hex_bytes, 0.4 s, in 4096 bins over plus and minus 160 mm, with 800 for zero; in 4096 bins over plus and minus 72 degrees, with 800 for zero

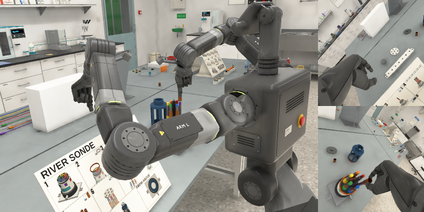R 84 357 1131, 0 100 1, 2 -1 100, 4, tips 15 34 124, 15 61 125, 7 45 64, -10 42 57, -21 41 52. L -223 295 795, 0 100 0, 69 0 -72, 9, tips 15 -30 124, 15 -65 125, 6 -43 74, -10 -40 66, -22 -39 60. Base. Camera 626, -1 34 94, 100 3 0

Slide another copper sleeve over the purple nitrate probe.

8067FB8887F2804801FE8800800800800800800800800800800800800800800800800800800800800800E6C800800800800800800800800800800800800800800800800800800
